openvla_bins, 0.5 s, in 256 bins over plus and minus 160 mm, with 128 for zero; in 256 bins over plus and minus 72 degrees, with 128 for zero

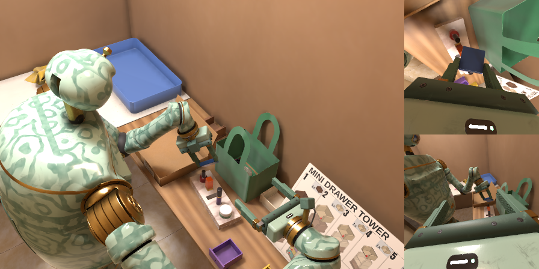R 139 147 996, -57 -53 63, 82 -39 42, 110. L 15 88 1369, 43 73 53, 90 -31 -29, 53. Base. Camera 1180, 2 -72 -70

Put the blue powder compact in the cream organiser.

128 128 128 128 128 128 255 145 170 132 80 103 127 106 128 128 128
